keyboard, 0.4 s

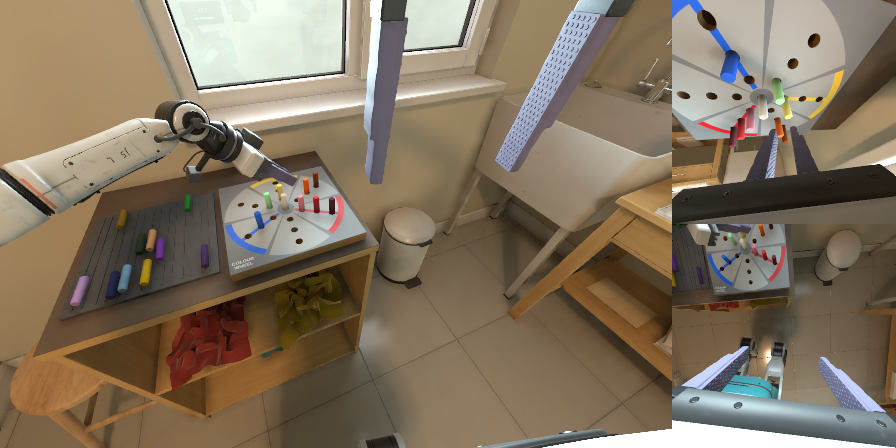R 105 126 210, 0 100 0, 99 0 15, 128. L -123 356 521, 47 74 48, -66 -7 75, 24. Base. Camera 450, 0 71 70, 100 0 0

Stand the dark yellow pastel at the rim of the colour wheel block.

L> a126 r18 s27 i6 e24 j28
